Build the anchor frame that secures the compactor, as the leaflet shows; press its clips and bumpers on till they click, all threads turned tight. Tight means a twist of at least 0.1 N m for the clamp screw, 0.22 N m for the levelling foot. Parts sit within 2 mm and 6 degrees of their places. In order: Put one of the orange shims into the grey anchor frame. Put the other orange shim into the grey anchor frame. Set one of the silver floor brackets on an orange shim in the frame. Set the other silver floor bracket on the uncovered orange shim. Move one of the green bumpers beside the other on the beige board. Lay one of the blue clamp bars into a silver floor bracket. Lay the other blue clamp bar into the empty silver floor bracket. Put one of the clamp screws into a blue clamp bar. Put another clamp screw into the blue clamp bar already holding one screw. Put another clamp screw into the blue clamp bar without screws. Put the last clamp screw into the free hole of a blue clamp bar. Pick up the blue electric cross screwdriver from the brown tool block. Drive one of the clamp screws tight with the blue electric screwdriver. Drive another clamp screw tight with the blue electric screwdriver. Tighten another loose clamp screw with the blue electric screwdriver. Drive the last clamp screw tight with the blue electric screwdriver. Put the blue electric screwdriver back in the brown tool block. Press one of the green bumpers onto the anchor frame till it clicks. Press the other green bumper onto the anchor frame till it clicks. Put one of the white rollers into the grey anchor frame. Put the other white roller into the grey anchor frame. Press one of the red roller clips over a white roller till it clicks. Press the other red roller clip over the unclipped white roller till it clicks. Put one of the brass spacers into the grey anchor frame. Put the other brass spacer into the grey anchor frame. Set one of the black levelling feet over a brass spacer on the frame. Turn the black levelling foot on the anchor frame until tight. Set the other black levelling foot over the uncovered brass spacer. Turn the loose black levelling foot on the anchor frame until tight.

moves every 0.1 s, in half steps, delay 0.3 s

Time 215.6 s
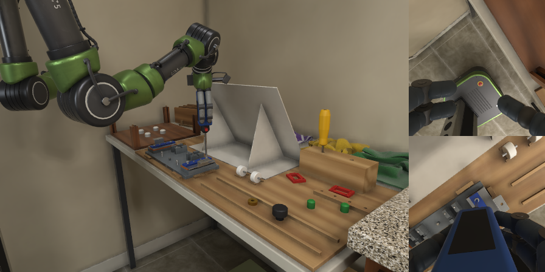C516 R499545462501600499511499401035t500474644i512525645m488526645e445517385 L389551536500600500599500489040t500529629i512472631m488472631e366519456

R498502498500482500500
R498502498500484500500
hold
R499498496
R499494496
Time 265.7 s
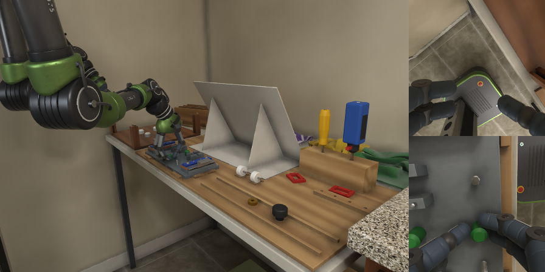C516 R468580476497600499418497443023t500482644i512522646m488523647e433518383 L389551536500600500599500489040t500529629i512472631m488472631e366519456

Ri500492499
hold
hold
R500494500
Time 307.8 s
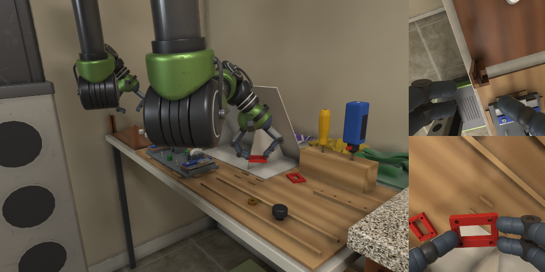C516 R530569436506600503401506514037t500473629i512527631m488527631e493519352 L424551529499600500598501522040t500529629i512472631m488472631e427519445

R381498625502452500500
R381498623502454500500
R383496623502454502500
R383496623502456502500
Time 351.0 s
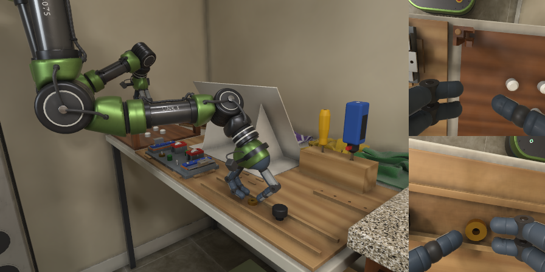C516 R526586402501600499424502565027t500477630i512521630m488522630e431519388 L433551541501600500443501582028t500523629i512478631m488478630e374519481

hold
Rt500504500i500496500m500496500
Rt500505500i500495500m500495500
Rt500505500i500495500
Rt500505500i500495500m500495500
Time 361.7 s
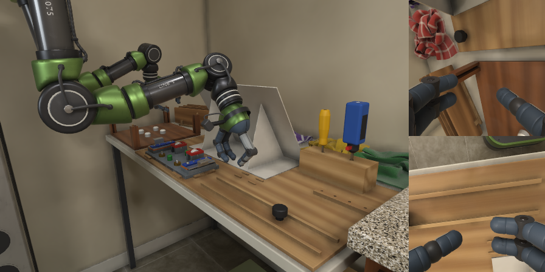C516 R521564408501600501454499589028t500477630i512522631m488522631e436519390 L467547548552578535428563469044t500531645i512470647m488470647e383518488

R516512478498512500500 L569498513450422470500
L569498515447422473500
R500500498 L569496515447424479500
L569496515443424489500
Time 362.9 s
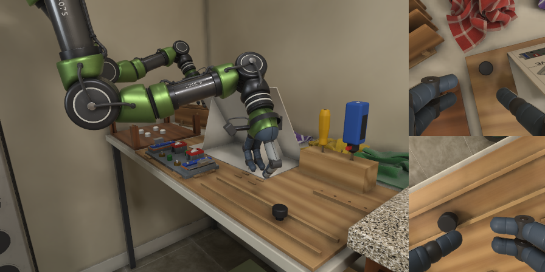C516 R531566396500600500475500597028t500477630i512522631m488522631e443519391 L499548555523596518537508407044t500531645i512470647m488470647e413503511

L516572502482410513500
L506582499491408507500
L500588500498408502500
L498582500500422500500
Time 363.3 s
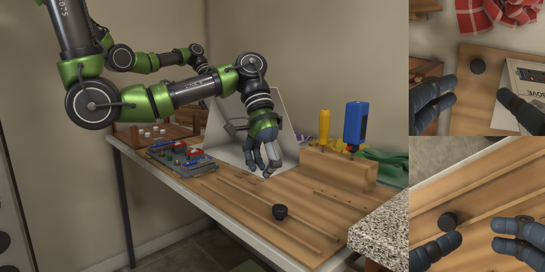C516 R531566396500600500475500597028t500477630i512522631m488522631e443519391 L506555556502600502572499431044t500531645i512470647m488470647e421496516

L496572499502442498500
L498550500502464498500
hold
hold
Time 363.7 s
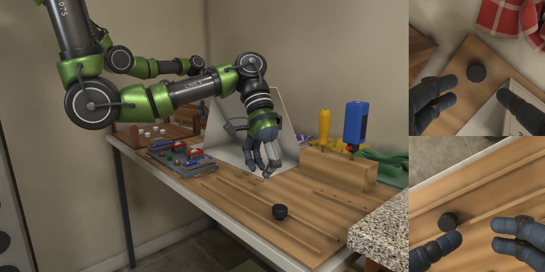C516 R531566396500600500475500597028t500477630i512522631m488522631e443519391 L506569556500600499597500474044t500531645i512470647m488470647e419499513

hold
hold
hold
hold
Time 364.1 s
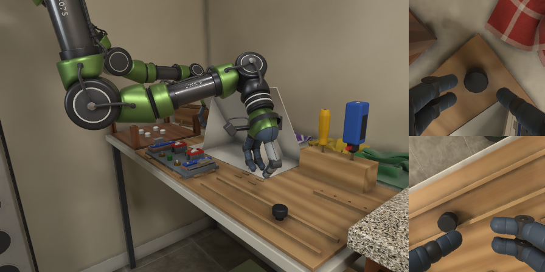C516 R531566396500600500475500597028t500477630i512522631m488522631e443519391 L506573556500600500598500482044t500531645i512470647m488470647e418500512

hold
R496500499
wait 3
R498498500 L498518500
L498538500
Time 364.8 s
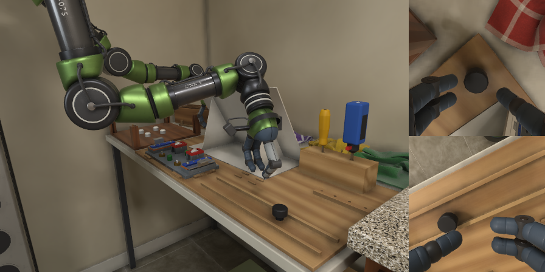C516 R531566396500600500475500597028t500477630i512522631m488522631e443519391 L506573556500600500598500482044t500531645i512470647m488470647e418500512

L498546500
L498542500
L498526500
R498498500 L498512500
hold
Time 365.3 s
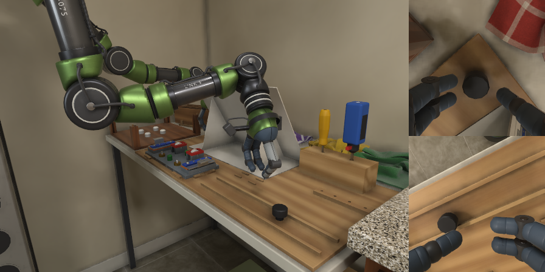C516 R531566396500600500475500597028t500477630i512522631m488522631e443519391 L506578556500600500598500482044t500531645i512470647m488470647e420498513

hold
hold
Lt500496500i500505500m500506499
hold
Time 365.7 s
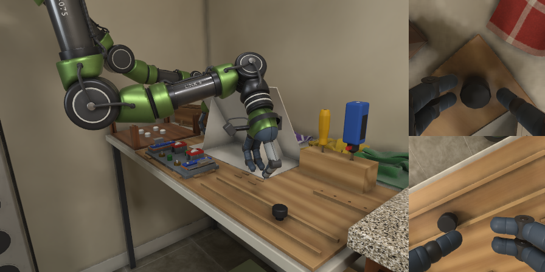C516 R531566396500600500475500597028t500477630i512522631m488522631e443519391 L506581556500600500598500482044t500531645i512470647m488470647e421498513

Lt500496500i500505500
Lt500496500i500505500m500504500
Lt500496500i500505500m500504500
Lt500496500i500505500m500504500
Lt500496500i500505500m500504500
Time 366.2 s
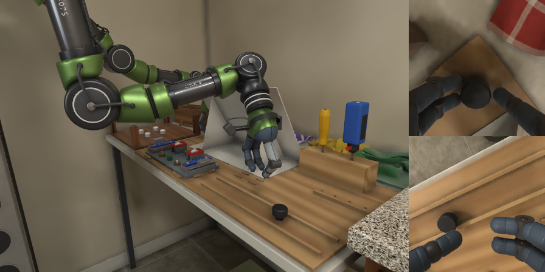C516 R531566396500600500475500597028t500477630i512522631m488522631e443519391 L506581556500600500598500482033t500526645i512476647m488476646e421498513

Lt500501500i500500499m500504500
Lt500498499i500502499m500501499
Lt500492497i500506498m500504498
Lt500488496i500508498m500506498
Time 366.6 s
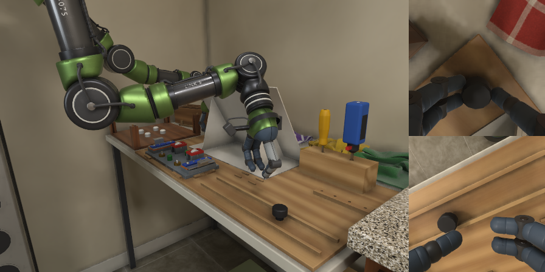C516 R531566396500600500475500597028t500477630i512522631m488522631e443519391 L506581556500600500598500482028t500524645i512479647m488479647e421498513

Lt500491498i500507499m500505499
Li500507498m500506498
Lm500507498
hold
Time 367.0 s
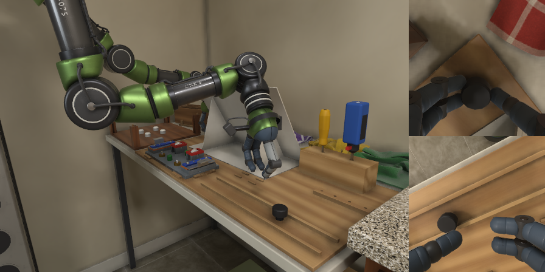C516 R531566396500600500475500597028t500477630i512522631m488522631e443519391 L506581556500600500598500482026t500522644i512479646m488479646e421498513

Li500508498
hold
Lt500491497
R498498500 Lm500507498
R498490500e504490501 L498490500i500508497e504486503
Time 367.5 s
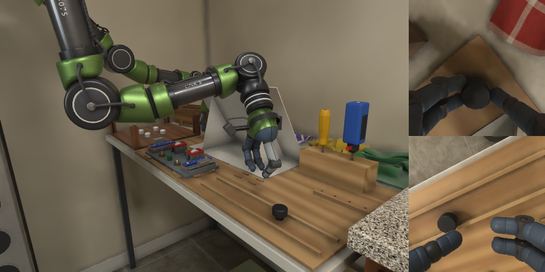C516 R531566396500600500475500597028t500477630i512522631m488522631e443519391 L506581556500600500598500482026t500522645i512480646m488479646e421498513

R498476500e504476501 L498474500t500491497i500509497m500508498e504472503
R498456500e504460501 L498456500e504456503
R498438500e506448501 L496438499t500490497e500448500
R498430500e506442501 L496430497e500444500
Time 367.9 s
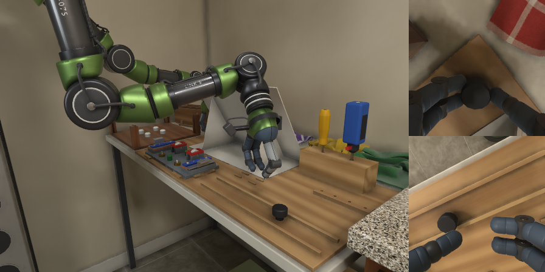C516 R531564396500600500475500597028t500477630i512522631m488522631e443518391 L506580556500600500598500482026t500522645i512480646m488479646e421497514

R498432500e506440501 L496430497e500440500
R496436499e504440501 L498434498m500509498e504438503
R498440500e504442501 L498438500i500510497e506436503
R498442500e504442501 L498442500e506436503
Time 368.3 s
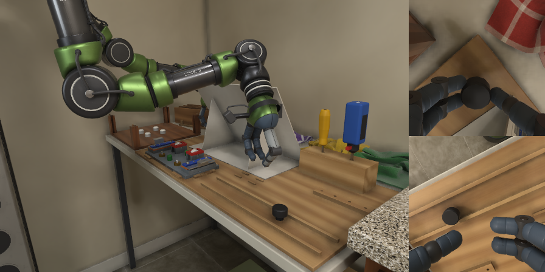C516 R531556396500600500475500597028t500477630i512522631m488522631e443510391 L506572556500600500598500482026t500522645i512480646m488479646e420489513

R498444500e504442501 L498442500e505436505
R498452500e502442500 L496450499e507434505
R496466499e502454500 L496464497e509444506
L496480497
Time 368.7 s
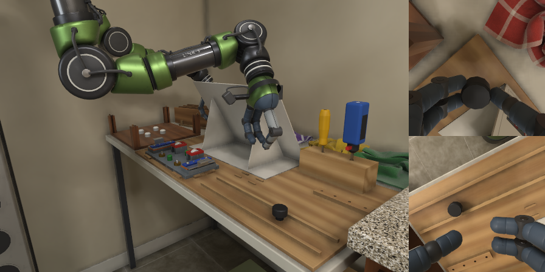C516 R531546396500600500475500597028t500477630i512522631m488522631e443500391 L506562556500600500598500482026t500522645i512480646m488479646e420480513

hold
L498496500
hold
hold
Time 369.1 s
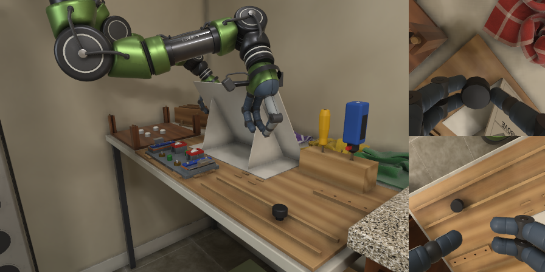C516 R531542396500600500475500597028t500477630i512522631m488522631e443494391 L506557556500600500598500482025t500522645i512480646m488479646e421473513

R498496498
L493496495
L473498481
L447498465
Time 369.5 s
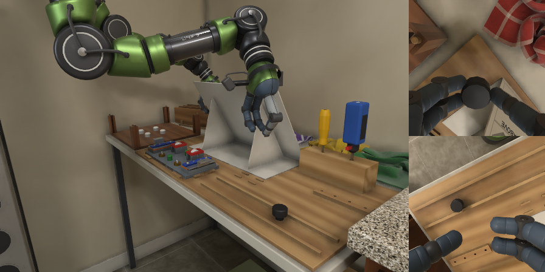C516 R531541396500600500475500597028t500477630i512522631m488522631e443494391 L506557556500600500598500482025t500522645i512480646m488479646e421473513

R498498500 L414498442
L388498426
L372498413
L365498408
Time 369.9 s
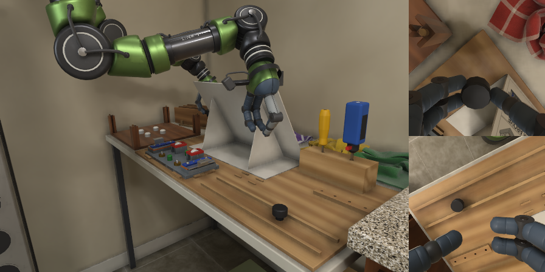C516 R531541396500600500475500597028t500477630i512522631m488522631e443494391 L501557552501600500598499482025t500522645i512480646m488479646e413480508

L363498405
L366498402
L379498392498504502500
L402498379500508502500
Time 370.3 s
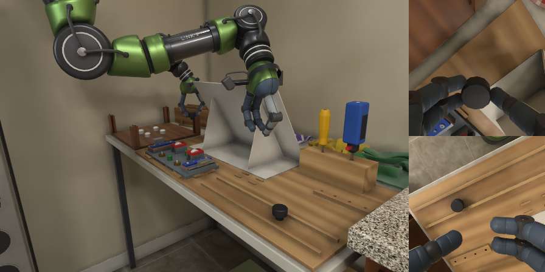C516 R531541396500600500475500597028t500477630i512522631m488522631e443494391 L478557537501600500598499482025t500522645i512480646m488479646e391492493

L441498363500512502500
L479500351500514502500
L510500344498516500500
L527500342498518500500
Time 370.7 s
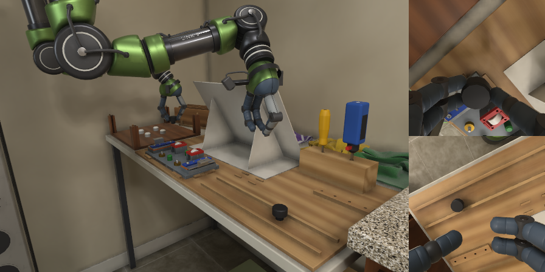C516 R531541396500600500475500597028t500477630i512522631m488522631e443494391 L464557520500600500598500479025t500522645i512480646m488479646e372495480

L533500341498518500500m500509497
L535500342498518500500
L535502342498516500500
L534514347498516500500
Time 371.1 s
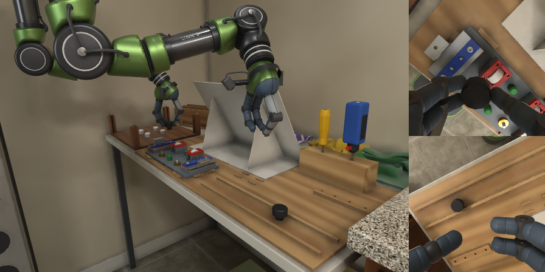C516 R531541396500600500475500597028t500477630i512522631m488522631e443494391 L467557496500600500595500470025t500522645i512480646m488480646e367495479

L528544371498516500500
L522576402498514500500
L511584441
L504574472498506500500
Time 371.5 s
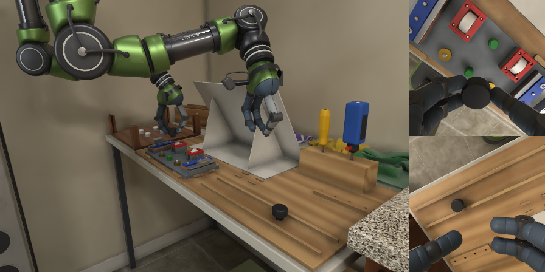C516 R531541396500600500475500597028t500477630i512522631m488522631e443494391 L473559472500600500592500462025t500522645i512480646m488480646e371495480

L500546490
hold
L498508500
hold
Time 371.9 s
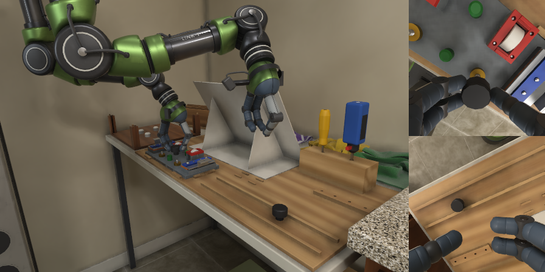C516 R531541396500600500475500597028t500477630i512522631m488522631e443494391 L475571465499600500591501458025t500522645i512480646m488480646e375495479

hold
hold
hold
L500500500
L500504500
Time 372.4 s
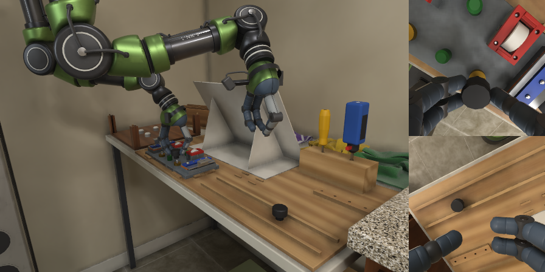C516 R531541396500600500475500597028t500477630i512522631m488522631e443494391 L475572465500600499591500458025t500522645i512480646m488480646e375495479

L498508500
L498510500
L498512500
L498512500
L498512500
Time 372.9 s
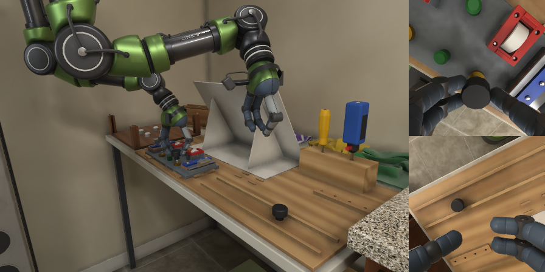C516 R531541396500600500475500597028t500477630i512522631m488522631e443494391 L475573465500600499591500458025t500522645i512480646m488480646e376495479

hold
L498504500
L498498500
hold
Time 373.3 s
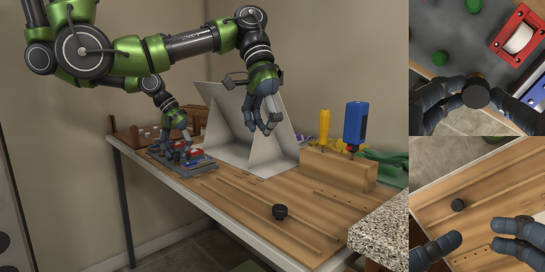C516 R531541396500600500475500597028t500477630i512522631m488522631e443494391 L475575465500600499591500458025t500522645i512480646m488480646e376495479

hold
hold
L498500500500500500500
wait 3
L498502500
Lm500510496
hold
hold
L496502499500538502500t500487496i500511496m500511496
L496502499500576500500m500512496
L496502499500612500500
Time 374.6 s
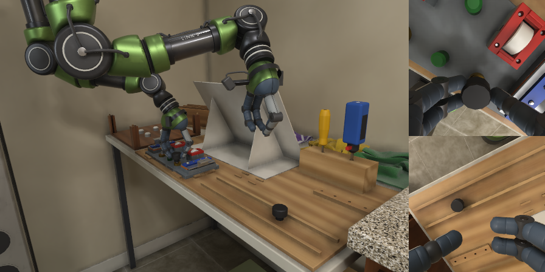C516 R531541396500600500475500597028t500477630i512522631m488522631e443494391 L475575465499600500591500458025t500522645i512480646m488480646e377495479

L496502499500634500500
L496502497498644500500
L496502499498650500500
L496502499498652502500
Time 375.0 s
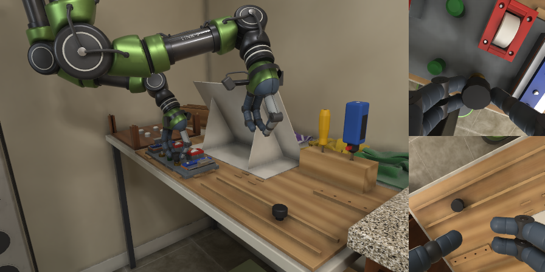C516 R531541396500600500475500597028t500477630i512522631m488522631e443494391 L475575465499600501568502427025t500522645i512481646m488480646e382494479

L496500499498652502500
L496500499498654502500
L496500501499652504500
L496500501499652504500
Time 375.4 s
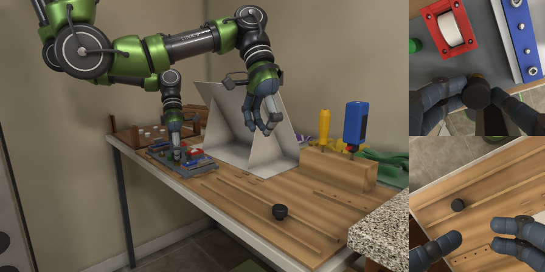C516 R531541396500600500475500597028t500477630i512522631m488522631e443494391 L475575465500600502496502400025t500522645i512481646m488480646e395492480

L496500501500652502500
L496500501500652502500
L496500501500652502500
L498500502502652502500
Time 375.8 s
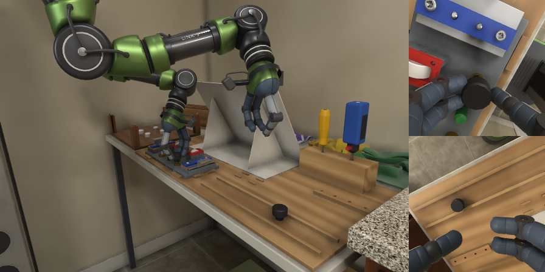C516 R531541396500600500475500597028t500477630i512522631m488522631e443494391 L475575465501600502424502435025t500522645i512481646m488480646e408487478

L497500504502652502500
L497500504502652502500
L497502504502652500500
L498502502502652500500
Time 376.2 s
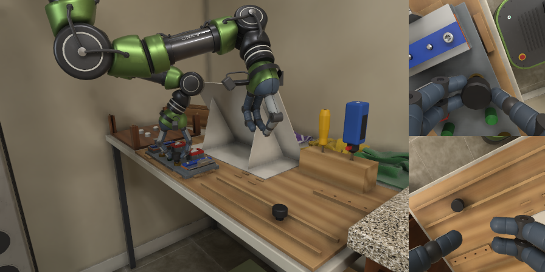C516 R531541396500600500475500597028t500477630i512522631m488522631e443494391 L475575465502600500401502511025t500522645i512481646m488480646e412485473

L500502502502654498500
L500502502502654498500
L500502502502654498500
L500502502502652498500
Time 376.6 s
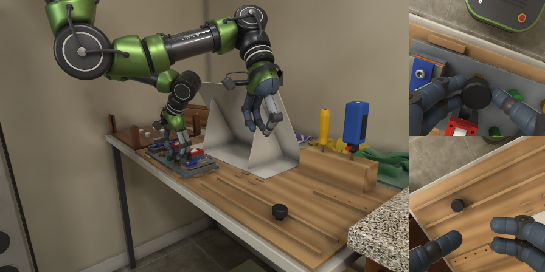C516 R531541396500600500475500597028t500477630i512522631m488522631e443494391 L475575465501600499439502580025t500522645i512481646m488480646e405488471

L500502502502652498500
L500502500502652498500
L500502500500654498500
L498502500500648498500
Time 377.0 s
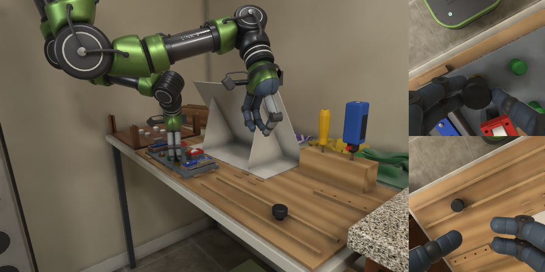C516 R531541396500600500475500597028t500477630i512522631m488522631e443494391 L475575465500600498517502599025t500522645i512481646m488480645e392492473

L498502500500638498500
L498502500501622496500
L498502500501584496500
L498502500499548496500
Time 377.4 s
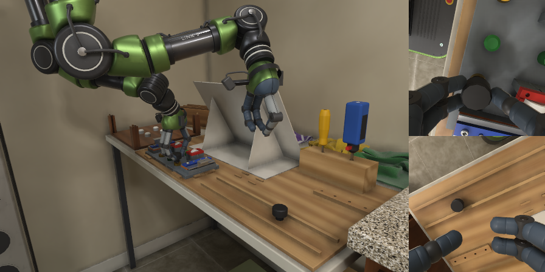C516 R531541396500600500475500597028t500477630i512522631m488522631e443494391 L475575465498600499583502556025t500522645i512481646m488480645e380494477

hold
hold
hold
hold
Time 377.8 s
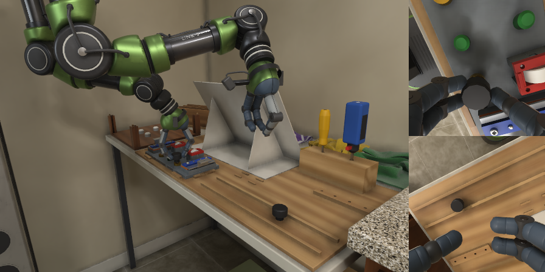C516 R531541396500600500475500597028t500477630i512522631m488522631e443494391 L475575465499600500599501514025t500522645i512481646m488480645e376495479

L498498500
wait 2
L498500500
hold
Lt500492498i500506499m500506498
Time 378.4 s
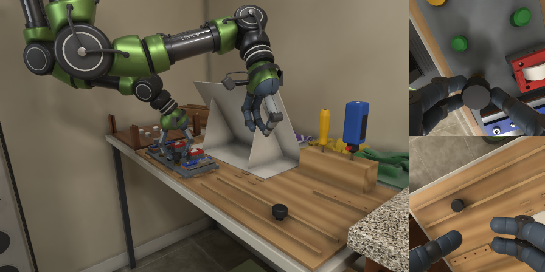C516 R531541396500600500475500597028t500477630i512522631m488522631e443494391 L475575465500600499599500513026t500523645i512480646m488480646e376495479

Lt500499500i500501500m500501500
Lt500501500i500499500m500499500
Lt500503500i500498500m500498500
Lt500503500i500497500m500497500
hold
Li500497500m500498500
Lt500501500i500497500m500498500
L498498500500484500500t500501500i500497500m500497500
L498500500502450500500
L498500502502416500500t500501500
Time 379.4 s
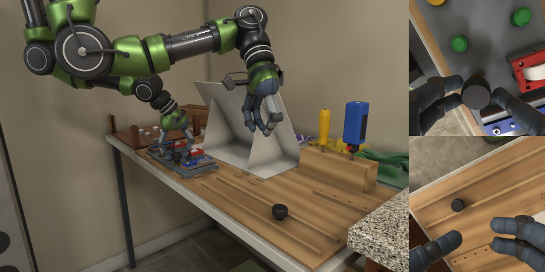C516 R531541396500600500475500597028t500477630i512522631m488522631e443494391 L475575465500600499599500513034t500527645i512475646m488476646e376495479

L498500500502388500500i500499500
L498498502502372498500
L500498500502362498500
L500498500504358499500
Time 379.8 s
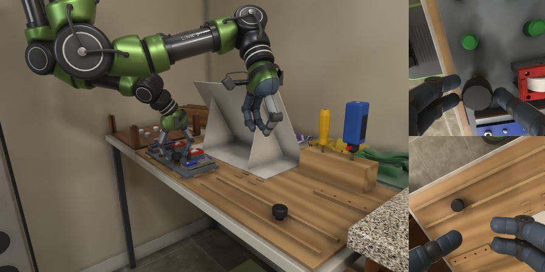C516 R531541396500600500475500597028t500477630i512522631m488522631e443494391 L474576465499600499589502546037t500528645i512474646m488473646e379495477

L500498500504358499500
L500496500504358501500
L498496500502358500500
L498496500502358500500
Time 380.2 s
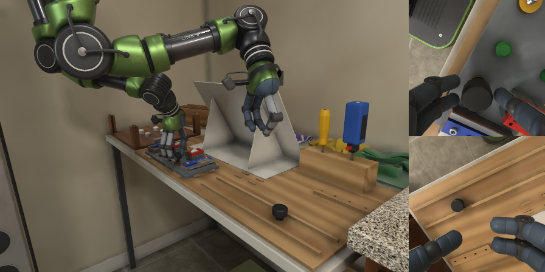C516 R531541396500600500475500597028t500477630i512522631m488522631e443494391 L475576465500600499534501594038t500528645i512473646m488473646e390493473

L498498502500358500500
L498498502500358500500
L497498504500358502500
L498496502500360502500
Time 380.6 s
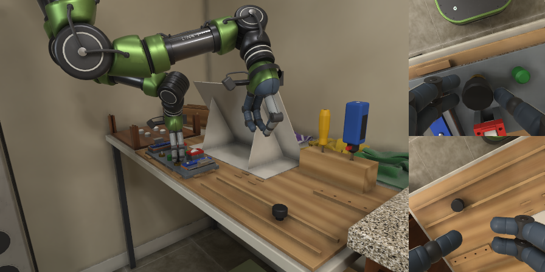C516 R531541396500600500475500597028t500477630i512522631m488522631e443494391 L475576465501600500450501587038t500528645i512473646m488473646e404488470

L498496502500360502500
L498496502500360502500
L495498503500358502500
L495498503500358502500
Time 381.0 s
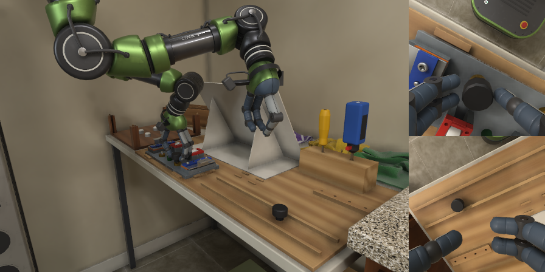C516 R531541396500600500475500597028t500477630i512522631m488522631e443494391 L475576465501600500407501537038t500528645i512473646m488473646e413485472

L496498501500358500500
L496498499500358500500
L496498499500358500500
L496498499498358500500
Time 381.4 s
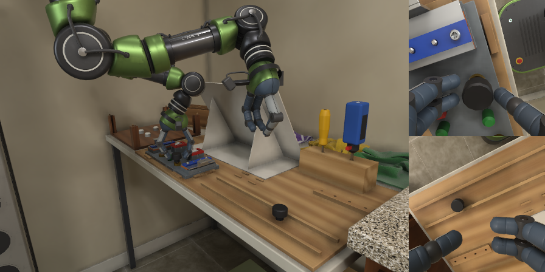C516 R531541396500600500475500597028t500477630i512522631m488522631e443494391 L475576465501600501407501462038t500528645i512473646m488473646e412486477

L496498501498358500500
L496498499498358500500
L496498501498358500500
L494498499498360500500
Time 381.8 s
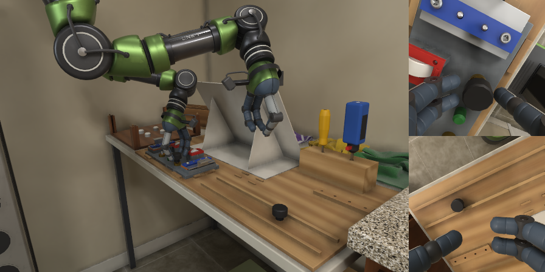C516 R531541396500600500475500597028t500477630i512522631m488522631e443494391 L475576465500600501460501408038t500528645i512473646m488473646e401490480

L494498499498360498500
L496498499500360498500
L496498499500366498500
L498498500500372498500
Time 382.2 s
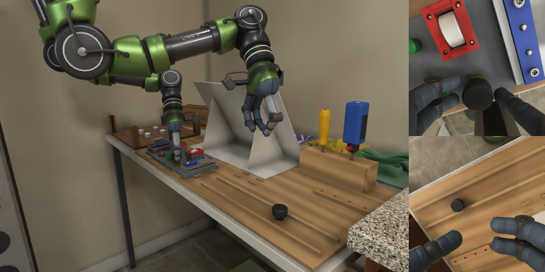C516 R531541396500600500475500597028t500477630i512522631m488522631e443494391 L475576465499600501535501406038t500528645i512473646m488473646e387494480

L500498498501400496500
L501498496499438496500
hold
hold
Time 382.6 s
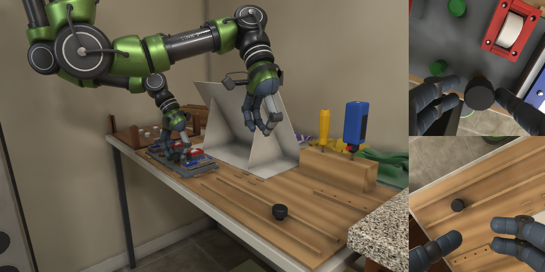C516 R531541396500600500475500597028t500477630i512522631m488522631e443494391 L474576465499600501587502450038t500528645i512473646m488473646e377495479

hold
hold
Lt500496500i500505500m500504500
hold
